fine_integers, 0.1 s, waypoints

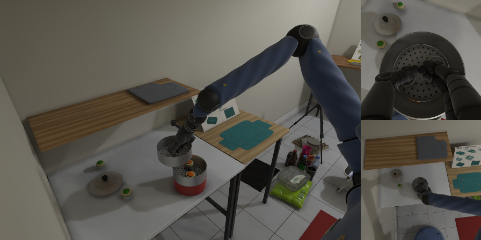R 813 -53 209, 49 6 -87, 16 -99 2, 8, tips 0 -16 176, 15 14 177, -15 15 177. Base. Camera 198 529 851, 61 -62 -49, -73 -68 -3
81271,-5305,20913,-30056,-2466,-7999,797,0,-1579,17553,1517,1404,17731,-1517,1533,17730,0,0,0

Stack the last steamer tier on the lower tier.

75458,-7731,19822,-29329,-4920,-7711,74,0,-522,17137,1517,588,17434,-1517,688,17421,1,-7,-7
